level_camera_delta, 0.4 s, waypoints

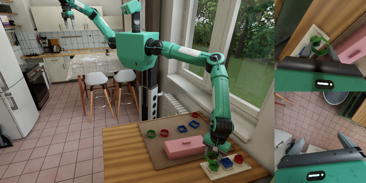R -554 48 1289, 0 100 0, 75 0 -66, 110. L 376 648 507, 0 100 1, -70 -1 71, 51. Base. Camera 757, -1 45 89, 100 2 0

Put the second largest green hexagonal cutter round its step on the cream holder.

R500500500 L522512494500500500494 B500500500
